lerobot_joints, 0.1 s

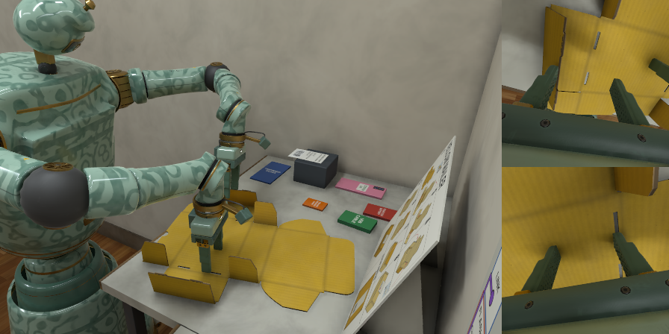R joints 105 18 -104 89 117 -91 94, 537 -56 795, 0 0 -100, 6 -100 0, 70. L joints 109 41 -98 107 122 -88 94, 510 137 862, 1 -19 -98, 5 -98 19, 69. Torso joints 200. Base. Camera 814 -657 1335, -27 86 -43, 95 30 1
{"right_j1.pos": 105.1, "right_j2.pos": 17.7, "right_j3.pos": -104.0, "right_j4.pos": 88.5, "right_j5.pos": 117.3, "right_j6.pos": -90.7, "right_j7.pos": 94.0, "right_grip.pos": 63, "left_j1.pos": 109.3, "left_j2.pos": 41.3, "left_j3.pos": -97.8, "left_j4.pos": 107.1, "left_j5.pos": 121.9, "left_j6.pos": -88.1, "left_j7.pos": 93.6, "left_grip.pos": 63, "t1.pos": 200.0, "forward.pos": 0.0, "left.pos": 0.0, "turn_left.pos": 0.0}

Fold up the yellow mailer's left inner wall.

{"right_j1.pos": 103.9, "right_j2.pos": 17.7, "right_j3.pos": -104.4, "right_j4.pos": 88.0, "right_j5.pos": 116.3, "right_j6.pos": -89.9, "right_j7.pos": 93.4, "right_grip.pos": 64, "left_j1.pos": 105.0, "left_j2.pos": 39.3, "left_j3.pos": -97.1, "left_j4.pos": 105.9, "left_j5.pos": 117.4, "left_j6.pos": -83.1, "left_j7.pos": 92.5, "left_grip.pos": 64, "t1.pos": 198.6, "forward.pos": 0.0, "left.pos": 0.1, "turn_left.pos": 0.0}
